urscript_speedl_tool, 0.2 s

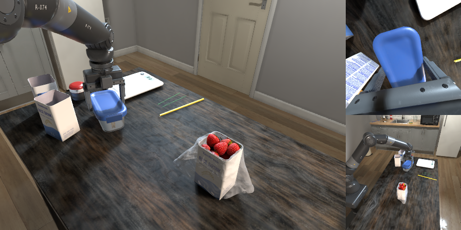R -214 415 661, -3 100 -2, 88 4 48, 97. Camera 483, 1 57 82, 100 -2 0

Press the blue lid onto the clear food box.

speedl(in_tool([0.001, -0.006, 0.004, -0.11, -0.01, 0.00]), a=5)
rq_move(52)
